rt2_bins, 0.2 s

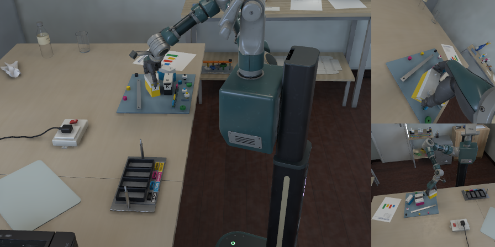R 569 -319 905, 0 -1 -100, 70 -71 1, 84, tips 15 -4 125, 24 96 125, 6 96 125, -10 40 61, -21 40 54. Base. Camera -220 1079 1768, 34 -75 -57, -92 -38 -5

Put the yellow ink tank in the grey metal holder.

0 104 150 155 128 127 154 69 128 128 128 128 127 128 128 128 128 128 128 127 128 128 127 128 128 128
